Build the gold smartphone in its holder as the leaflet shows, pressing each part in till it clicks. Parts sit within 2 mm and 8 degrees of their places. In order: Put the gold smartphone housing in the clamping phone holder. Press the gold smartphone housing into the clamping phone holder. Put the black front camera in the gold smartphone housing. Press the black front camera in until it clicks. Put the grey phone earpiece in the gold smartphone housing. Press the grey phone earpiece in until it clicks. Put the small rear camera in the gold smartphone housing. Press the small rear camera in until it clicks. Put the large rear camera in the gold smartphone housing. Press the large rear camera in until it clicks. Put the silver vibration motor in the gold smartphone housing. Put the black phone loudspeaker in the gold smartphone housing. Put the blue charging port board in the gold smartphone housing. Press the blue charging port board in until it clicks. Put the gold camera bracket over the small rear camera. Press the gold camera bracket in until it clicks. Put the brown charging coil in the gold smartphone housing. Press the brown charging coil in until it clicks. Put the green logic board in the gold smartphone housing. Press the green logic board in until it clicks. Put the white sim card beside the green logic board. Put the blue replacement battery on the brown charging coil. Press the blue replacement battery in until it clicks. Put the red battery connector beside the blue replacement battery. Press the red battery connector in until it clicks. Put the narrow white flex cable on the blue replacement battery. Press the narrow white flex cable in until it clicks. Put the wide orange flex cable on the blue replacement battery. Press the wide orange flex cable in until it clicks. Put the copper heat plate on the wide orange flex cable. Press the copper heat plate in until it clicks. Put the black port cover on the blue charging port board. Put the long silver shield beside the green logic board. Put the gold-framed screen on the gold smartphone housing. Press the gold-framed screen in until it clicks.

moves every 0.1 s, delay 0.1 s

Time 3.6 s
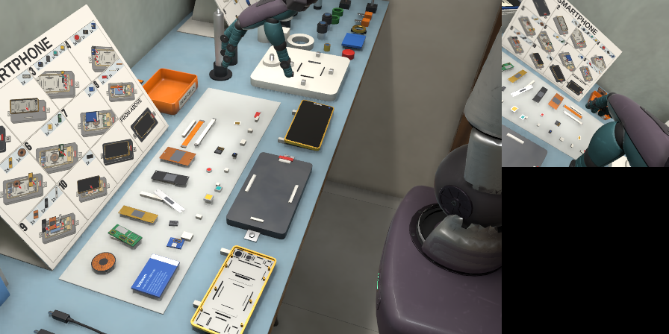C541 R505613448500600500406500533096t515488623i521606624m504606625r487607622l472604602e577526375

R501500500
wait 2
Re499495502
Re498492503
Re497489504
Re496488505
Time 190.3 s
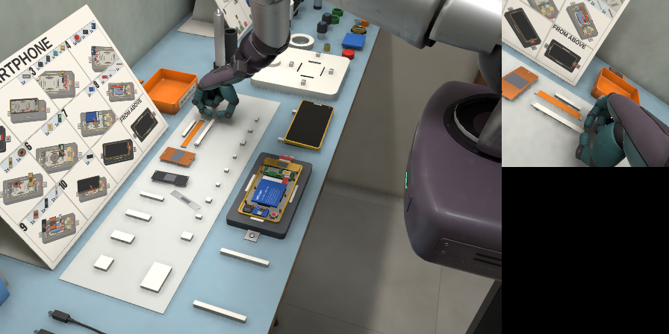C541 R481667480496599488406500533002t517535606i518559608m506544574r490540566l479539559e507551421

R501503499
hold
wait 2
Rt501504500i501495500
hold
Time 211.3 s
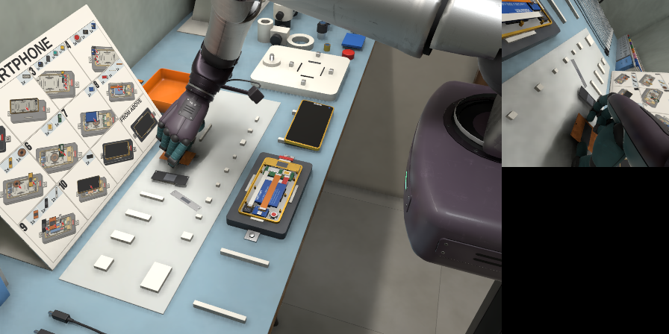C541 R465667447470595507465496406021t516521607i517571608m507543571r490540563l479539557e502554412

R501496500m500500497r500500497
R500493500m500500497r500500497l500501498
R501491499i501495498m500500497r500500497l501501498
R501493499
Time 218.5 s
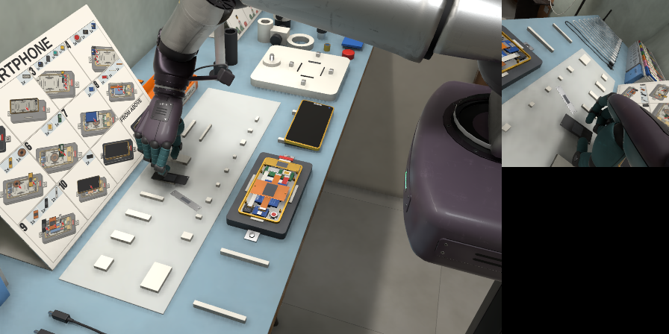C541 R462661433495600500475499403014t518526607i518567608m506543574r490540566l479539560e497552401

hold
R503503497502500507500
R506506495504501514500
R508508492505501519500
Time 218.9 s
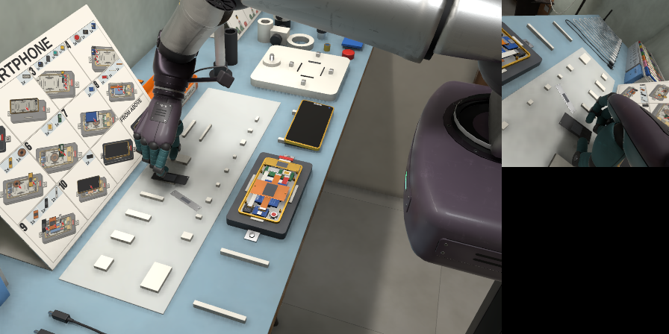C541 R462662433487599502475499403014t518526607i517568608m506543574r490540566l479539560e497550401

R509509492505501519500
R506511495503500513500
R503512498
R501508500
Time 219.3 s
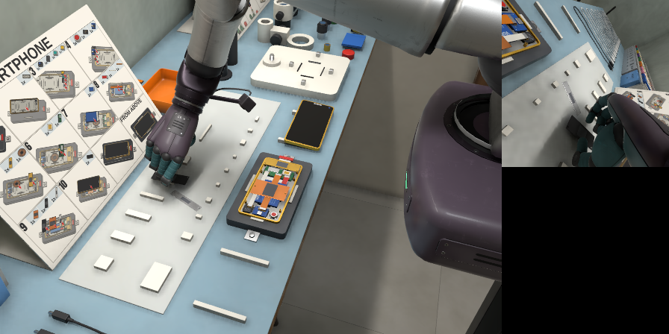C541 R463666431470595507475499403014t518526607i517568608m506543574r490540566l479539560e498548402

hold
hold
hold
Rt500505500i500495500
hold
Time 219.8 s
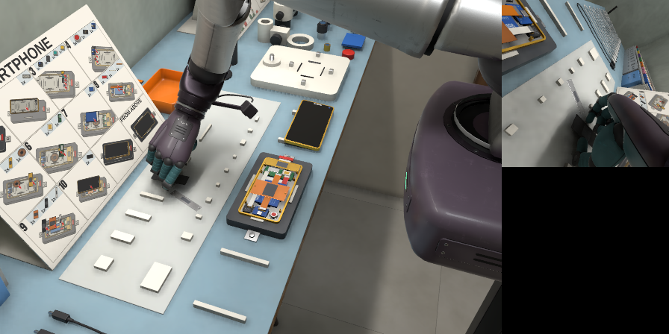C541 R463667431470595507475499403013t518527607i517567608m506543574r490540566l479539560e498549402

Ri501495500
Rt499499499i500499499
Rt500501498i501497498m500500499r500500499l500500499
Rt500503498i500496498m500500497r500500497l501500497
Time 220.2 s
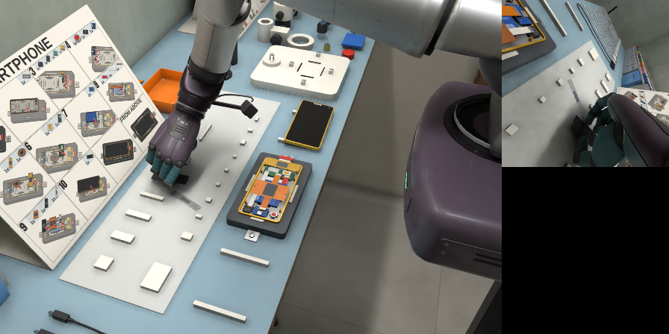C541 R463667431470595507475499403010t517528606i518564608m506543574r490540566l479539559e498549402

R501498500
R501496500i501496499m500500497r500500497l501501497
R501494500i501495498m500500497r500500497l500500498
R501492499m500500497l500500498
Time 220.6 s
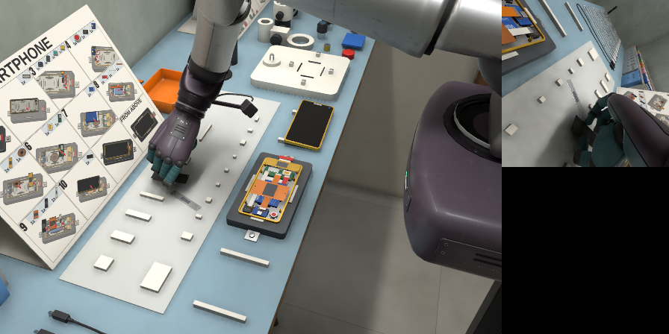C541 R463666431470595507475499403010t517529607i518564608m506543569r490540561l479539555e498548402

R501493499m500500497r500500497l500500498
R501495500
Rm500501497r500501498l500501498
hold
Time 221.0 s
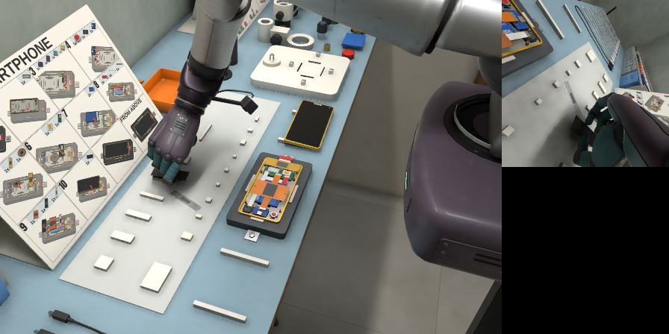C541 R463664431470595507475499403010t517529607i518564608m506544566r490540559l479540553e498547402

hold
R507490496t501504498r500501499l500501499e499493493
R514481492500501500500
R528480484
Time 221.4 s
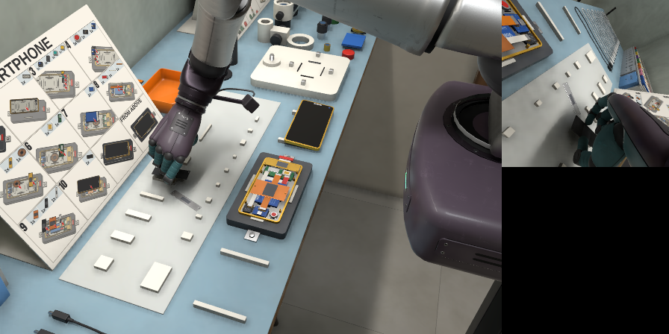C541 R465661430470595507474499403010t518529607i518564608m506544565r490542558l478541552e498544400

R541486478500502500500
R549493474500503500500
R551497472500503500500
R552499472500503500500
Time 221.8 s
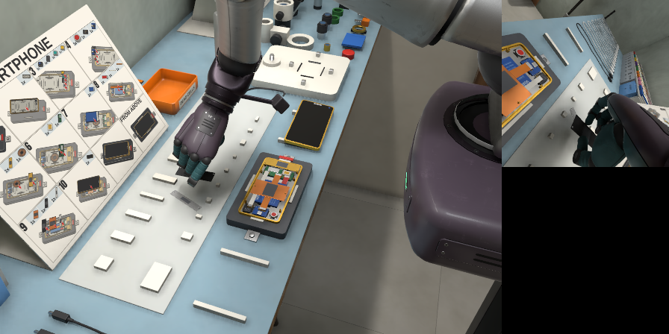C541 R481658421470595508471499404010t518529607i518564608m506544565r490542558l478541552e500535396

R553500472
R553501472500502499500
R551503473499502499500
R540507478499502500500
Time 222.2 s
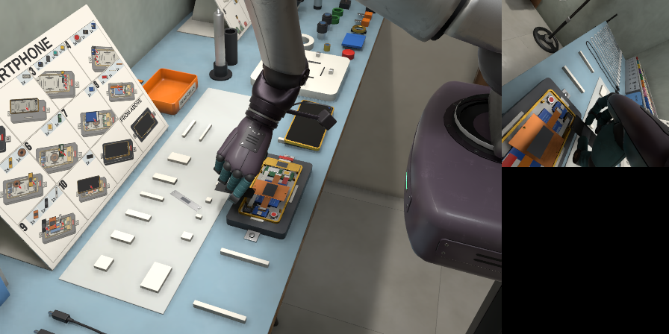C541 R500658411470595509468499405010t518529607i518564608m506544565r490542558l478541552e501531397

R528510485e497512505
R516512492500501500500
R508512497
R502508499
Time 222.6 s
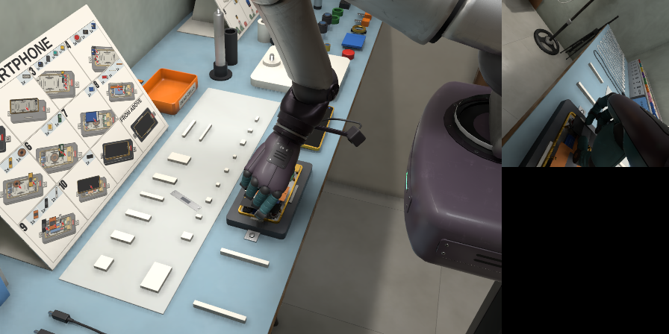C541 R508662407470595509467499406010t518529607i518564608m506544565r490542558l478541552e500536399

hold
hold
R501500500
hold
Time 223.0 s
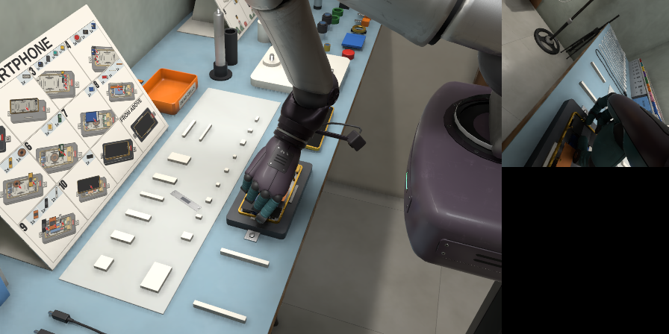C541 R508663407470595509467499406010t518529607i518564608m506544565r490542558l478541552e500537399

Rt500502499i501497499
Rt500501500i500499500
Rt500499500i500501500
Rt500496501i500503500
Ri500504500
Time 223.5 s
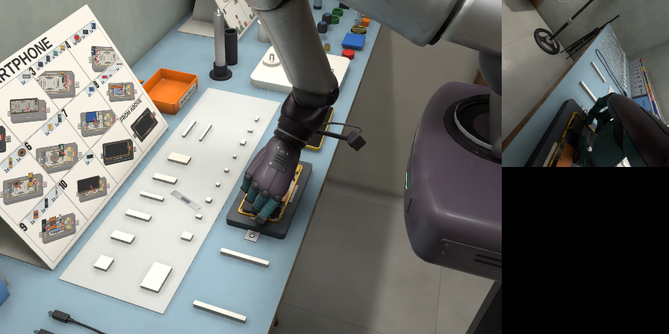C541 R508663407470595509467499406011t518528607i518564608m506544565r490542558l478541552e500537399

Rt500497500
hold
Rt500498500
hold
Rt499499500
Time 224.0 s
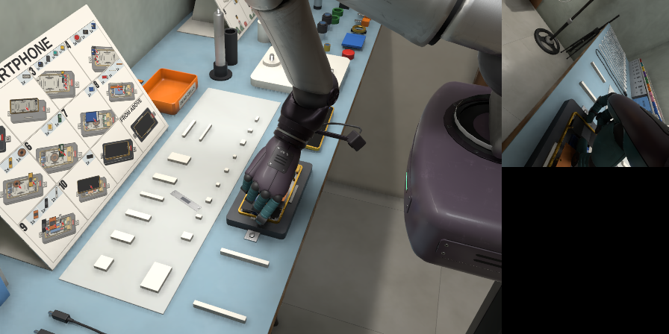C541 R508663407470595509467499406017t517524606i518568608m506544565r490542558l478541552e500537399

R501499500t499499500
R501496500
R501493500500500499500t500501500m500500501r500500501l500500501
R500494503499500494500i499500500m500499505r500500503l500500503
R500496507498500488500m500500506r500499504l500500503
R499499509497500484500m500500506r500500504l501498505
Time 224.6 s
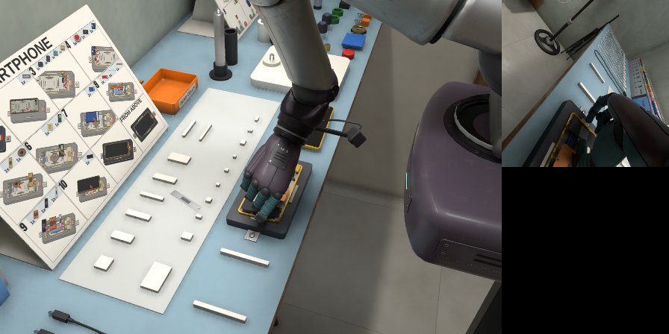C541 R508662407475596509467500406016t517525607i517568608m506544568r490542560l478541554e500534397

R499499509497500483500m500500505r499501503l501498503
R500500509497500483500r500500502l500500502
R500499509497500483500r500500502l500500502
R500500509497501483500i500500499
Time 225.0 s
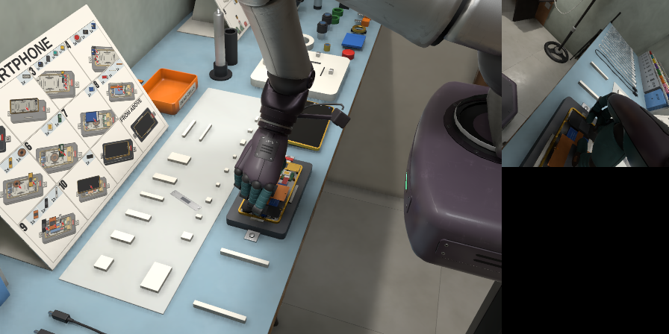C541 R508662411496600505467503406015t517525606i517568608m506543574r490542563l478540558e498535392

R500500508498501484500r500499501
R500501506499500489500r500499501
hold
R501503500r500499501
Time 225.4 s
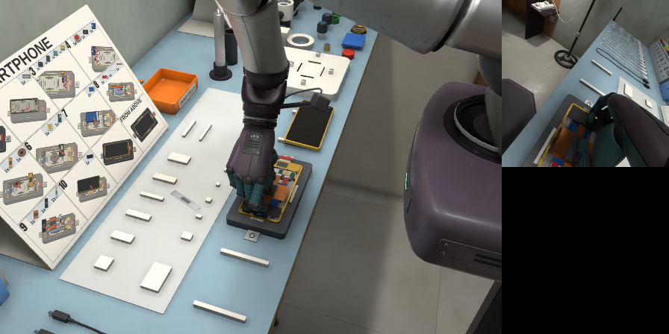C541 R508662413514599502468507406015t517525606i517568607m506544574r490541565l479539559e497538389

R502505500
R501505500
R501503500
Ri500500501
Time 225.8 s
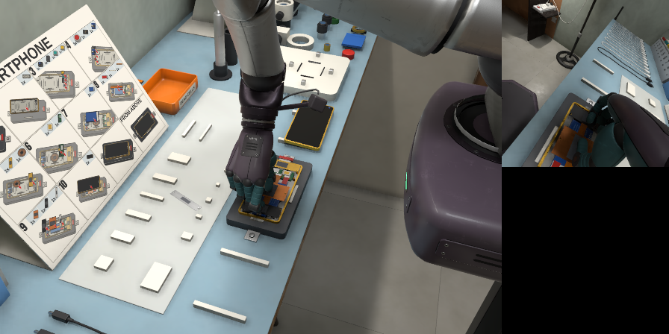C541 R509663413514599502468507406015t517525606i517568607m506544574r490540566l479540559e497540390

R501500500
R501494501
R501488501
R501488500
hold
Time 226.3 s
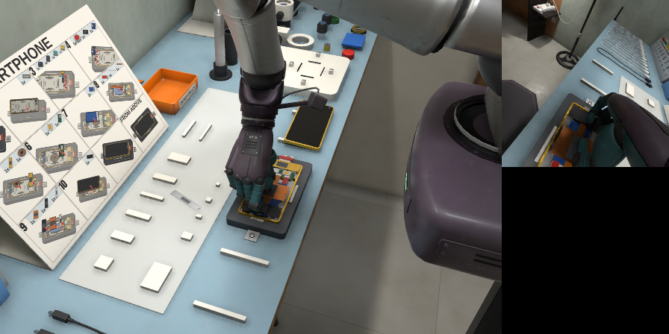C541 R508661413513599502468507406015t517525606i517568608m506544574r490540566l479540559e497537389

hold
hold
R491497503499503500500t500505500i500495500
R480495505499506501500
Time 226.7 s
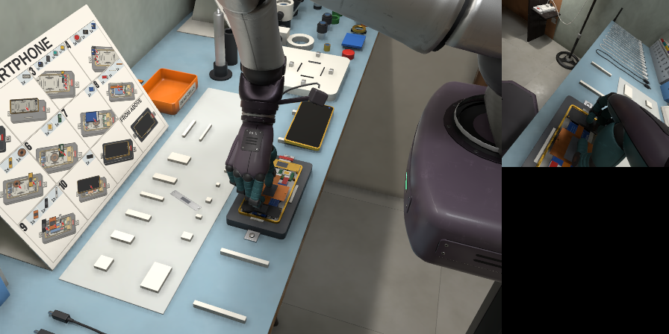C541 R508660413514599502467506406014t517526607i517567608m506544574r490540566l479540559e497537389

R465495509498509501500i501495500
R456497510498512501500t500502500
R450499512497513501500
R448500512497514502500t500499499i500498499
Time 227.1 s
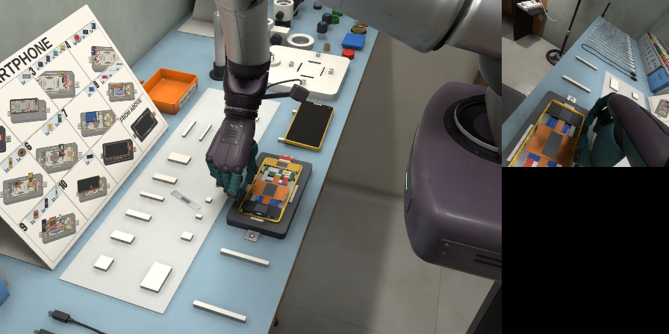C541 R495659416513599498456504410007t517531607i518562608m506544574r490540566l479540559e497538391

R448500512498514502500t500501498i500496498m500500497r500501498l500500498
R450500512498514502500t500500499i500499500m500500501r500501500l500499500
R459504509499511502500t500501501i500502501m500500501r500500501
R472508506499508502500
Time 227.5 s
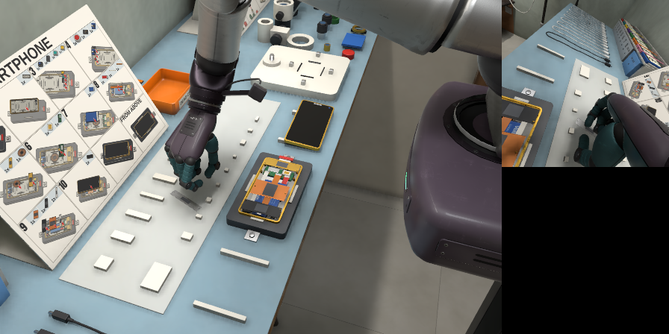C541 R474659421511599493440501420006t517531606i518561608m506543574r490540566l478539559e497542394

R486507503
R495503502
hold
hold
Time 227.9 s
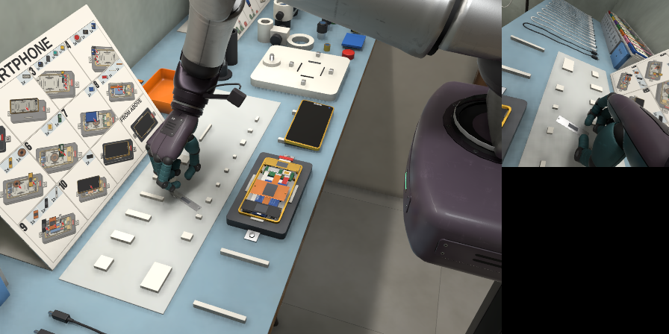C541 R470661421509599492437500422006t517532607i518562608m506543574r490540566l478539559e497544395

R501499500
R501501499
R503510492500501500500
R506520485
R505522486500501500500
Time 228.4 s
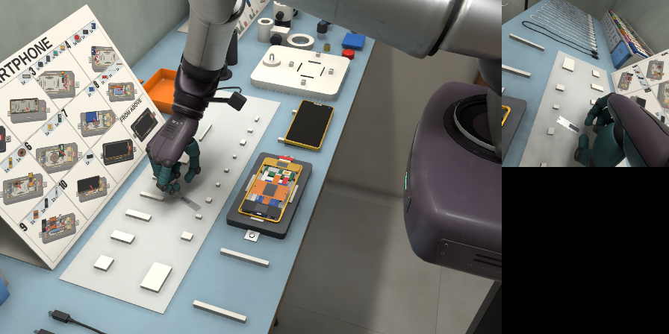C541 R471666418509599492436500423006t517532607i518562608m506543574r490540566l478539559e496545394

R503517493
R502509499
hold
R501501500
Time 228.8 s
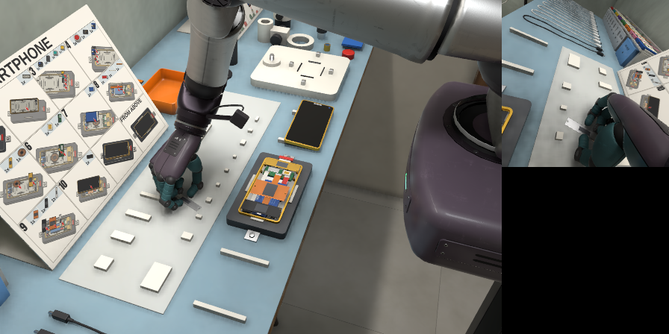C541 R471669417509599492436500423006t517532606i518562608m506543574r490540566l478539559e496548394

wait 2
Rt500505500i500495500
hold
R501499500i500495500
R502498500t500499500i500499500
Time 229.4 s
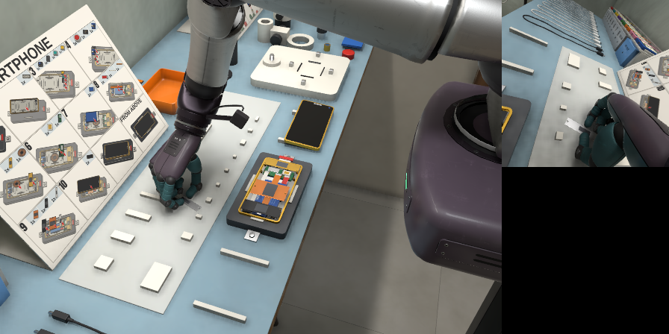C541 R471669417509599492436500423002t517534607i518559608m506543574r490540566l478539559e496548394

R502495500t501501498i501497498m500500499r500500498l501501499
R501490500t501502497i501496497m500500497r500500497l501501497
R501489500t500504498
Rm500500497r500500497l500500497
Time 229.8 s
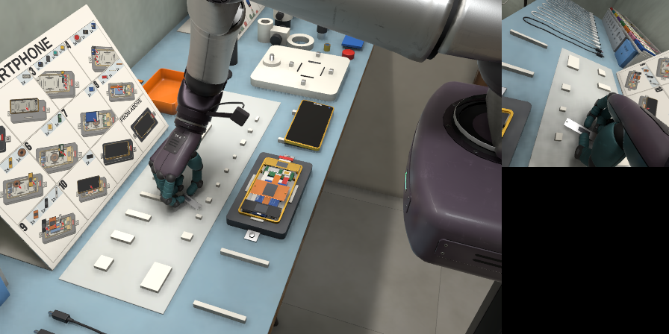C541 R471666417509599492436500423002t518534606i519559608m507544572r490540564l479539557e496546394

R501497500m500500497r500500497
Rm500500497r500500497l500500498
Ri500496499m500500497r500500497l500501498
hold
